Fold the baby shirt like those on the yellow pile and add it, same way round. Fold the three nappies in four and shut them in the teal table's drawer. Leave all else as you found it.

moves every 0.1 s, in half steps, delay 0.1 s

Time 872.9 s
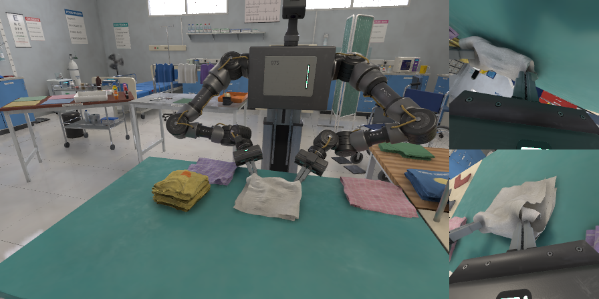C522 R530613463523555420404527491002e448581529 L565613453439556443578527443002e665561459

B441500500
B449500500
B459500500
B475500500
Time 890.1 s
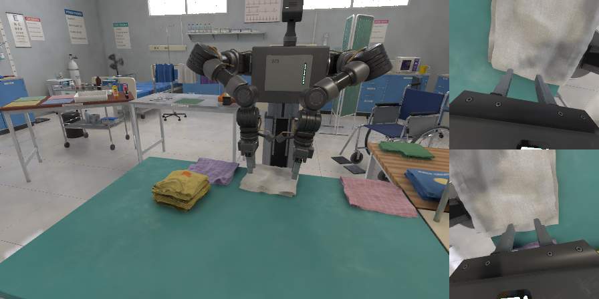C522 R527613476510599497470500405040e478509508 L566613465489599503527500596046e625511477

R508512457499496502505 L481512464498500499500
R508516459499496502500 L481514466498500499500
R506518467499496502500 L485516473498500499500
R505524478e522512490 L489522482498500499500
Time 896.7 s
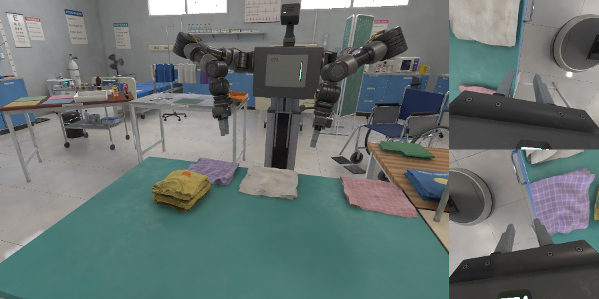C522 R500593530512597481465486407041e451496578 L592594496484599496534509594040e656496508

hold
hold
hold
hold
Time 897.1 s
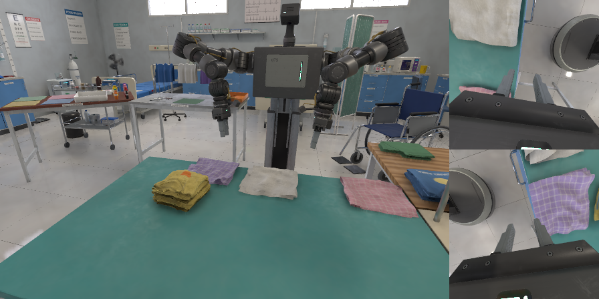C522 R500594529512597481465486407041e451496578 L591594495484599497534509594040e656496508

hold
hold
R504506501496498499500
R510512505491498499500
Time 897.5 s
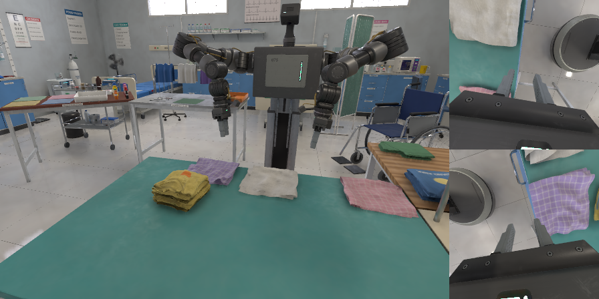C522 R500594529512597481465486407041e451496578 L591594495484599497534509594040e656496508

R515522508487496498500
R517528507484494497497
R521534506480492496500
R525538504477492495500
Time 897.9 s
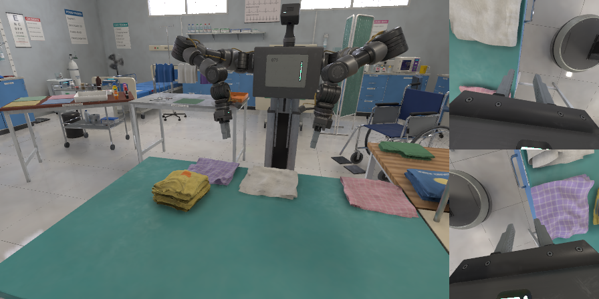C522 R503598530514595473468479408039e450499579 L591594495484599497534509594040e656496508

R527540506475492496500
R529542505473492494500e474578523
R529544505471492495500e472588530
R529548505471492495497e475592534
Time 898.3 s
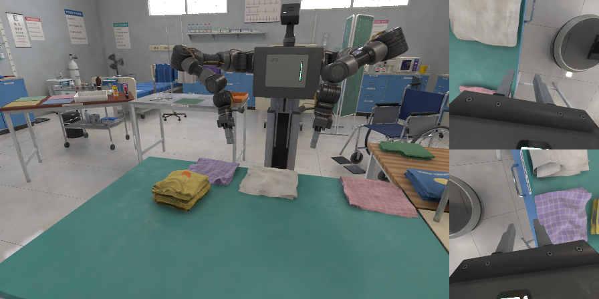C522 R508606531518589459472465411038e446510581 L592594495484599497534509594040e656496508

R528546503472490497500e482588534
R530546502473490496500
R531542498474492498500
R528544497474492498500
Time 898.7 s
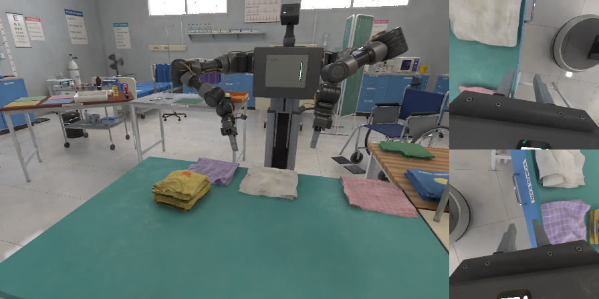C522 R513614531523580445476450417035e442527587 L591594495484599497534509594040e656496508

R527542493474492498500
R527544491474492498497
R530544488474492498500
R533546485474492498496
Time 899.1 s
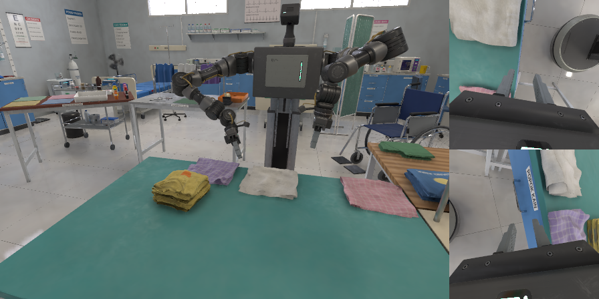C522 R519623530527571435479438424032e442543593 L591594495484599497534509594040e656496508

R536548482472492499500
R536550482470492499500e539586508
R535548480470492499500
R535546480472490499500
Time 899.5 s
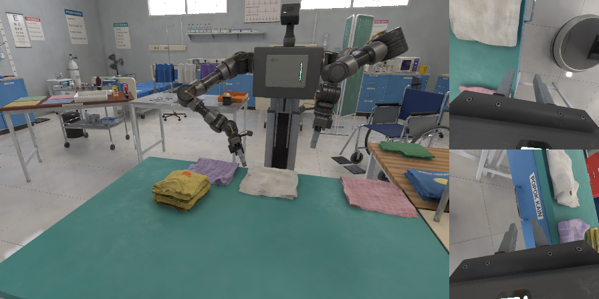C522 R525632527530559425483426435031e447559596 L591594495484599497534509594040e656496508

R536546482473492501500
R533542480475494500497
R530536483479496501500
R525530485482496502500
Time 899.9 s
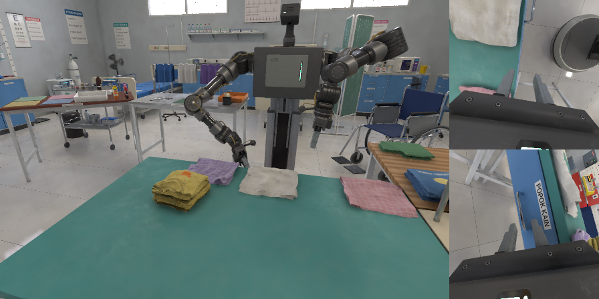C522 R531640523534546418485416447031e456572596 L591594495484599497534509594040e656496508

R520524489485496501500
R514518491490498501500
R506510494
R501504497498500501500
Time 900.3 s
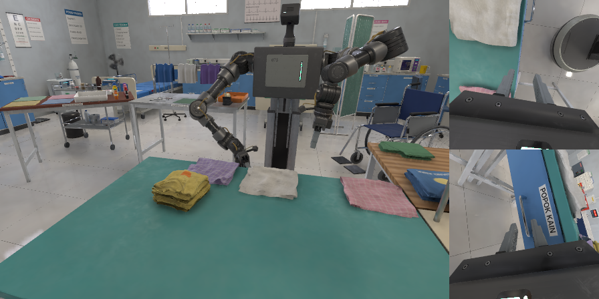C522 R534644521535539415487412454028e462579596 L591594495484599497534509594040e656496508

R500500500
hold
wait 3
R503504491
R508510480500500500497
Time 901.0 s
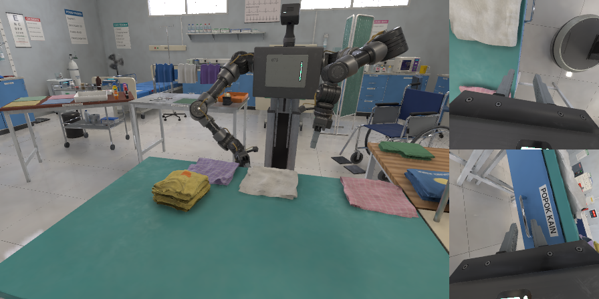C522 R534645521535539415487412455028e463580596 L591594495484599497534509594040e656496508

R513516468
R513518464e526506472
R513518464
R514516466
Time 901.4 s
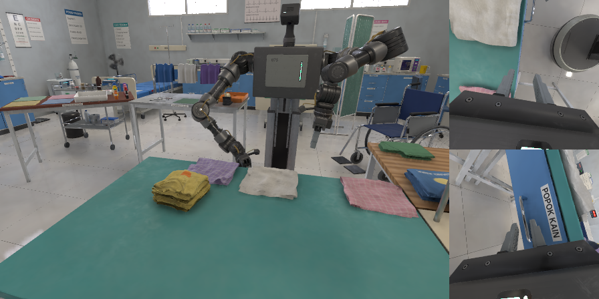C522 R536647516535538415487412455025e466581593 L591594495484599497534509594040e656496508

R511514469
R510510473
R509510478
R509508478
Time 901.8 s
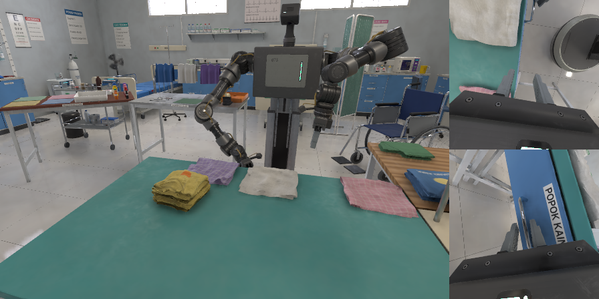C522 R538650510535538415487412455025e471582589 L591594495484599497534509594040e656496508

R506508481
R507508483
R506506487
R505504490
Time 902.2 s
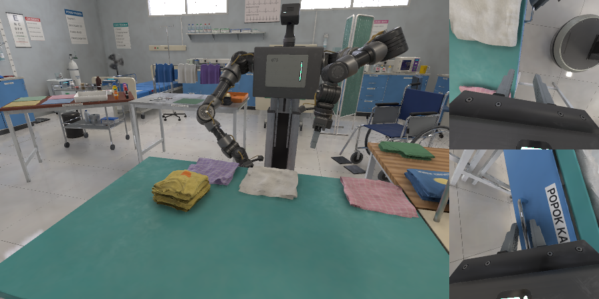C522 R540651506535539415487412455025e474583588 L591594495484599497534509594040e656496508

hold
hold
hold
R501500502500500500475
hold
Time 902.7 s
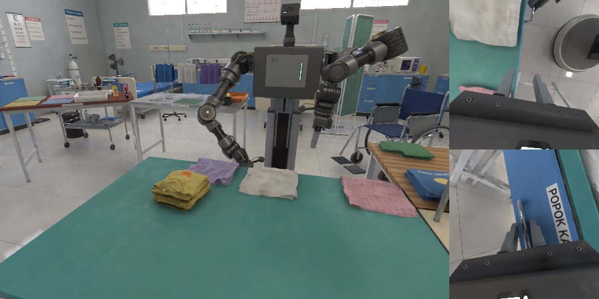C522 R540652505535539415487412455025e475584587 L591594495484599497534509594040e656496508

hold
hold
hold
hold
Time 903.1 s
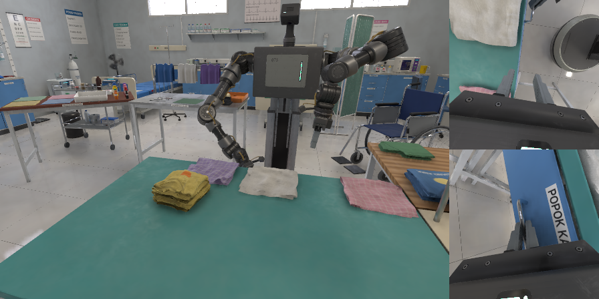C522 R540652505535539415488412455009e475583587 L592594495484599497534509594040e656496508

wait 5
R502502506
R503502509
R504502513
R504500520
R507500527
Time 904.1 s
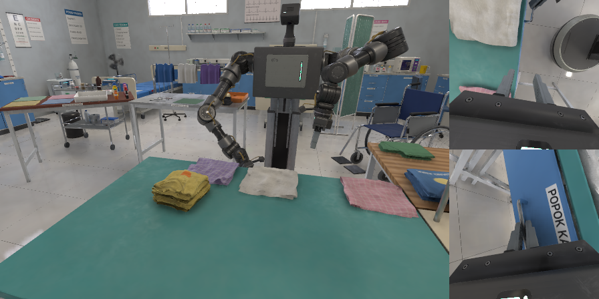C522 R540652505535539415488412455008e474583587 L591594495484599497534509594040e656496508

R510500535
R512500542
R514500548
R516500554
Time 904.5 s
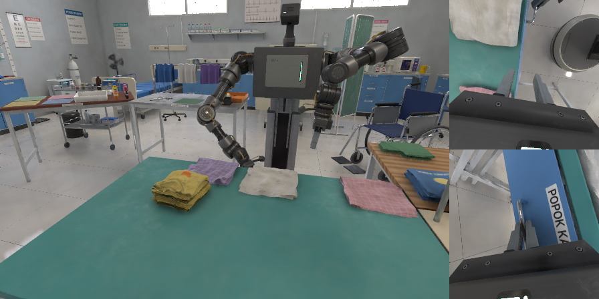C522 R541652507535539415488411455009e474584588 L591595495484599497534508594040e656496508

R518500559
R519500563
R520500567
R522500571
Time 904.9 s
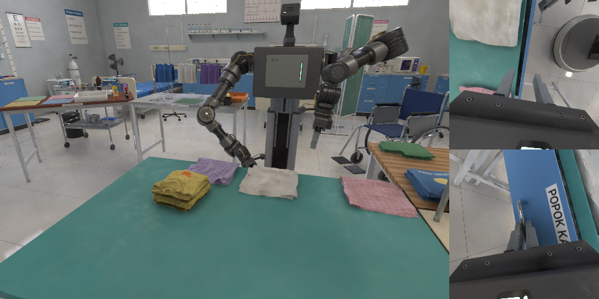C522 R543652515534539414488411455009e473586592 L591594495484599497534508594040e656496508

R521500575
R522500577
R522500579
R525500580
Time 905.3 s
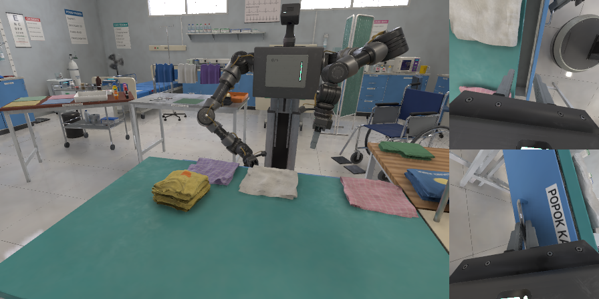C522 R546652525534539414488411455009e473589597 L591595495484599497534508594040e656496508

R525500580
R525500580
R524500576
R523500575
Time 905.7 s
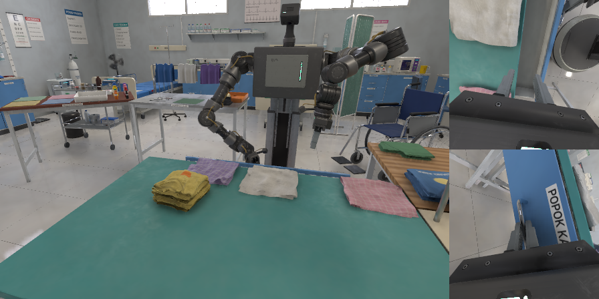C522 R549652535534539414488411456009e473592603 L591594495484599497534508594040e656496508

R522500571
R521500569
R520500565
R520500559501496497500
